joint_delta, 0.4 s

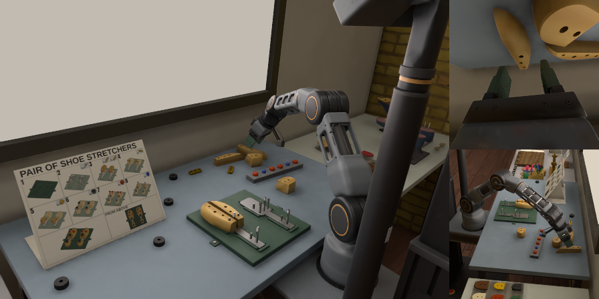R joints 22 41 72 26 46 127, 665 -185 68, 48 14 -87, -29 96 0, 56. Torso joints 327. Base. Camera -316 730 600, 72 -57 -40, -60 -80 5

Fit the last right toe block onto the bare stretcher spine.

R500518516515469479490 B500500500
